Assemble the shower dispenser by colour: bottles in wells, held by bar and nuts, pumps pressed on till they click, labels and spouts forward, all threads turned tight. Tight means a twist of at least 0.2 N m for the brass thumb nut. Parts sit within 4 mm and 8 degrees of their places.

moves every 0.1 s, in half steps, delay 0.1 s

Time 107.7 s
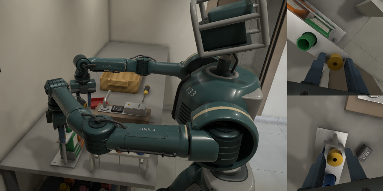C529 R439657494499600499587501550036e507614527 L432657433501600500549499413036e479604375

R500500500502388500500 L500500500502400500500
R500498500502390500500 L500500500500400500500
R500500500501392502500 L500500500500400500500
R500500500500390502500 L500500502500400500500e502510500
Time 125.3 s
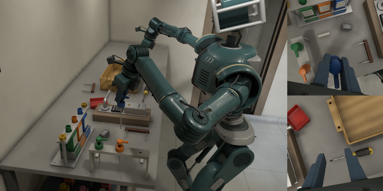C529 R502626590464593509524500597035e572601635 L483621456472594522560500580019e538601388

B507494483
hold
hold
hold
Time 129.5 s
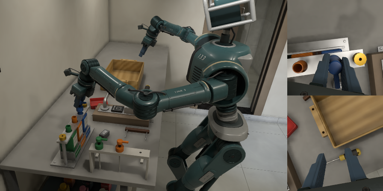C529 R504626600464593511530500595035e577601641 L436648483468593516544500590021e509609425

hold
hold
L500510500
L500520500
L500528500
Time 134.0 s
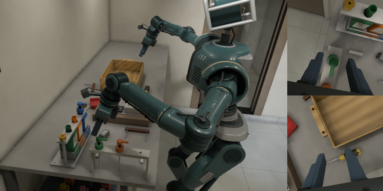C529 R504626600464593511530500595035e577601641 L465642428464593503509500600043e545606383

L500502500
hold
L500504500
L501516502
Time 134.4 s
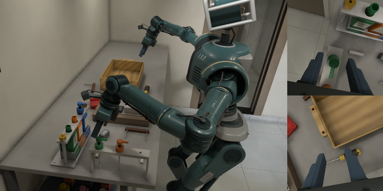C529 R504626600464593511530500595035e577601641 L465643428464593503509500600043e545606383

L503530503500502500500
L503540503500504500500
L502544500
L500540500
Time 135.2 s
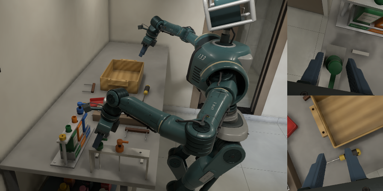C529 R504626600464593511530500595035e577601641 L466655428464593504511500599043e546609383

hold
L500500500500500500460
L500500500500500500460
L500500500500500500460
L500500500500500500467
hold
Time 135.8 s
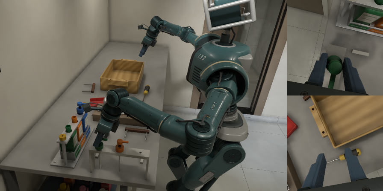C529 R504626600464593511530500595035e577601641 L466655428464593504511500599022e546609383

hold
L500496500
L500478500
L500454500
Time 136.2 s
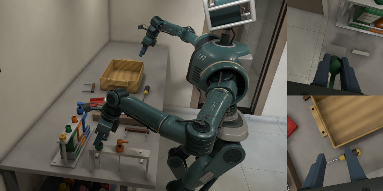C529 R504626600464593511530500595035e577601641 L466655428464593504511500599019e546609383

L500428500
L500408500e489476504
L500400502e485468505
L497396503e477470511
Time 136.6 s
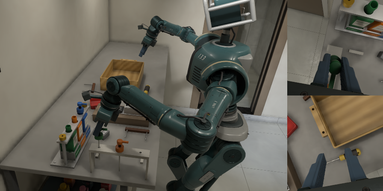C529 R504626600464593511530500595035e577601641 L466638428464593504511500599019e544603383

L486400509e462478522
L471412518
L445438533
L424462544500500500500
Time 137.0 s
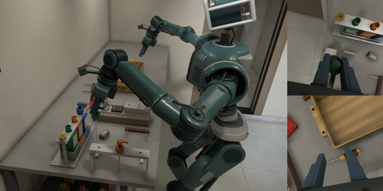C529 R504626600464593511530500595035e577601641 L462618431464593504511500599019e533599390

L414474552
L414476552
L415478550
L422486546
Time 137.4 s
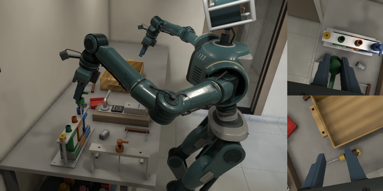C529 R504626600464593511530500595035e577601641 L444612442465594504511499599019e518594407

L448506531
L477524511
L494522501500500502500
L498510500
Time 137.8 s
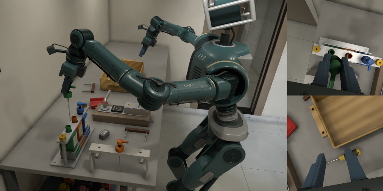C529 R504626600464593511530500595035e577601641 L434613448465594504511500599019e514593414

hold
hold
hold
hold
hold
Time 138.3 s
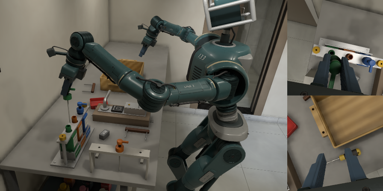C529 R504626600464593511530500595035e577601641 L434614448464593504511500599019e514594413

L500500498
hold
hold
hold
L491512502
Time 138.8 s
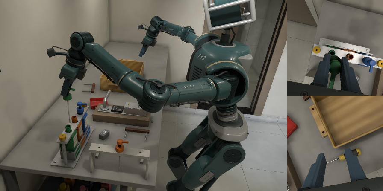C529 R504626600464593511530500595035e577601641 L434614447464593504511500599019e514594413

L483526504502500500500
L487538503
L494548501
L500562500
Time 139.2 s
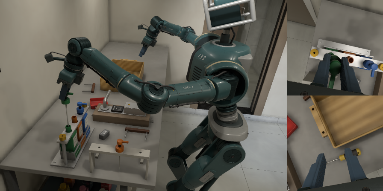C529 R504626600464593511530500595035e577601641 L432622448464593505511499599019e514597413

L500578500
L500584498
L500582500
L500566500
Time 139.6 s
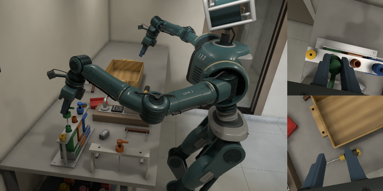C529 R504626600464593511530500595035e577601641 L432639448464593505511499599020e515606411

L500544500
L500522500
L500508500
hold
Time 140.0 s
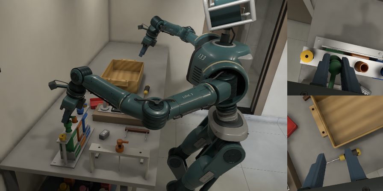C529 R504626600464593511530500595035e577601641 L432645448464593505511499599020e516608410

hold
L500506500
L500512500
L500516500
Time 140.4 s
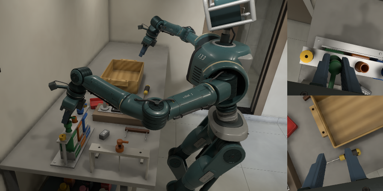C529 R504626600464593511530500595035e577601641 L432647448464593505511499599021e516609410

L500516500
L500510500
hold
hold
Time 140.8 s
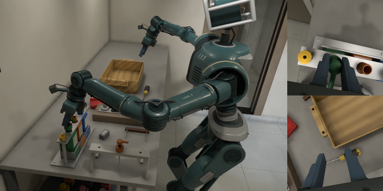C529 R504626600464593511530500595035e577601641 L431649448464593505511499599021e516610410

L500510500
L500522500
L500528500
L500536498
L500548498
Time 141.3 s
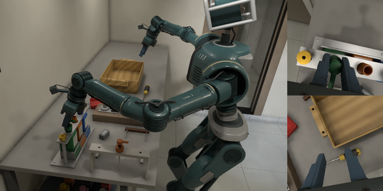C529 R504626600464593511530500595035e577600641 L431650448463593505511499599021e517611410

L502554499
L502556499
hold
L502556499498500491500
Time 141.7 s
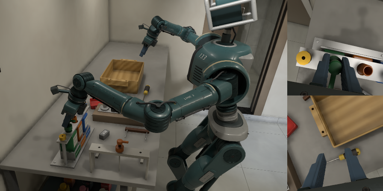C529 R505626601464593511530500595035e577601641 L431650448461592505511499599021e517611410

hold
L502552499
L502538499
L502520499
L502506499
L502496499
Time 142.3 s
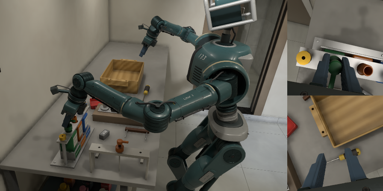C529 R504626600464593511530500595035e577601641 L431650448462592505511499599021e517611410

L502492499
hold
L500494500
hold
L500494500500500500522
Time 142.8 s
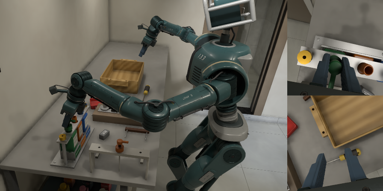C529 R504626600464593511530500595035e577601641 L432650448464593505511499599021e516610410

hold
hold
hold
hold
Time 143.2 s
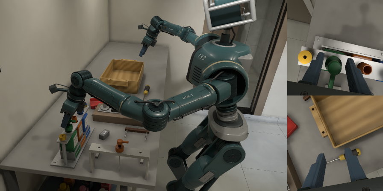C529 R504626600464593511530500595035e577601641 L431649448464593505511499599043e516610410

hold
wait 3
L500480500
L502456499
L515436495
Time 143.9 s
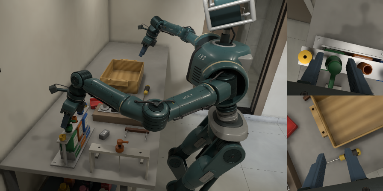C529 R504626600464593511530500595035e577601641 L432646448464593505511499599043e516608410

L532432487
L559452477
L582484466500498500500
L595502460
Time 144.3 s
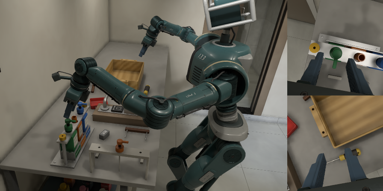C529 R504626600464593511530500595035e577601641 L439635445464593504511499599043e520605405

L597506461
L595506462
L595506460
L597504461
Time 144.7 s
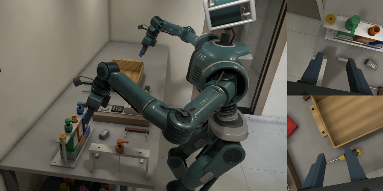C529 R504626600464593511530500595035e577601641 L461636436464593504510500599043e539605386

L597506463500498498500
L591512463
L577522469
L548530480
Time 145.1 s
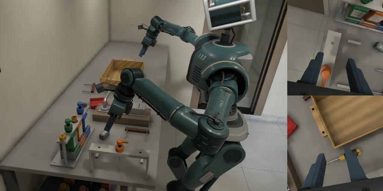C529 R504626600464593511530500595035e577601641 L479637428464593503509500600043e554603379

L518534494
L502524499
hold
hold
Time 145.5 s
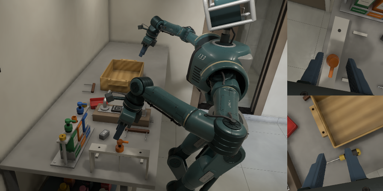C529 R504626600464593511530500595035e577601641 L485643426464593503509500600043e562601376

hold
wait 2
L500500502
hold
hold
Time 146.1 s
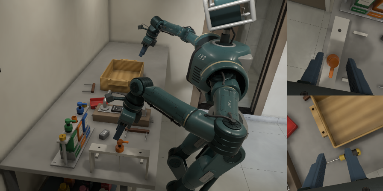C529 R504626600464593511530500595035e577601641 L485643426464593504509500600043e562601376

hold
L502516500498502500500
L501534502498504500500
L501544502
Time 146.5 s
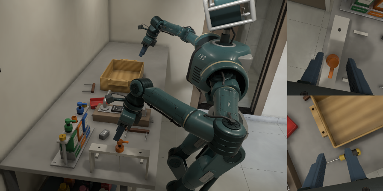C529 R504626600464593511530500595035e577601641 L486646426465593503511501599043e562602376

L502546500
L500540498
L500530498
L500516500
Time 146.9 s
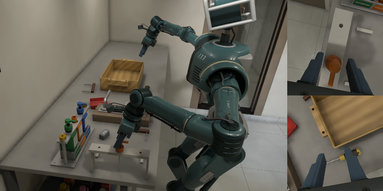C529 R504626600464593511530500595035e577601641 L486655426465593503511500599043e562603376

hold
hold
L500500500
L500500500500502500460
L500500500500500500460
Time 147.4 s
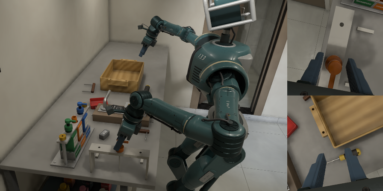C529 R504626600464593511530500595035e577601641 L486655426465593503511500599043e562603376

L500500500500500500463
hold
hold
hold
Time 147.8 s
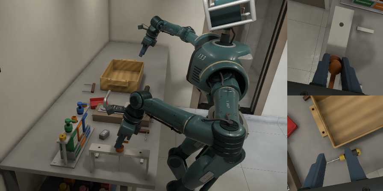C529 R504626600464593511530500595035e577601641 L486655426465593504511500599019e563603376

L500496500
L500478500
L500454500
L500426500
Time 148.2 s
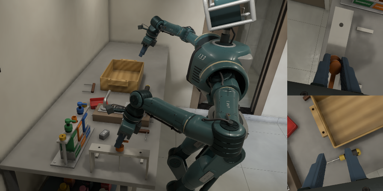C529 R504626600464593511530500595035e577601641 L486653426465593504511500599019e563602376

L500406500
L500394500
Re500500502 L497394503e472488508
L483406512e447490515
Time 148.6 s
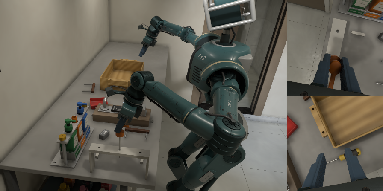C529 R504626600464593511530500595035e577601641 L486634426464593504512501599019e560601377

L465420527e426496526
Re500502502 L441446544e409498540
L423470558
L415484565
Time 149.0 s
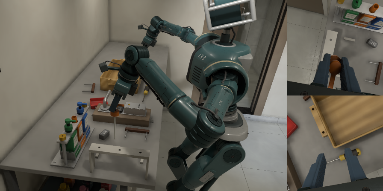C529 R504626600464593511530500595035e577601641 L479617432465594504512500599019e546599382

L415486565
L415486565
L418486563
L416486563
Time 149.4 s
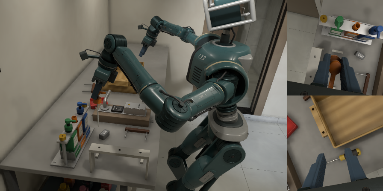C529 R504626600464593511530500595035e577601641 L461614446465594504512500599019e526598397

L416486563
L418488561
L423494556501500504500
L448510537
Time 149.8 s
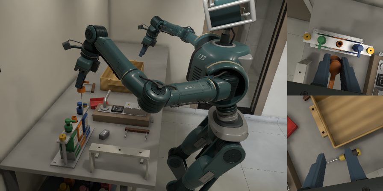C529 R504626600464593511530500595035e577601641 L441610461465594504512500599019e511593419

L476528515
L492524500
hold
L500500500
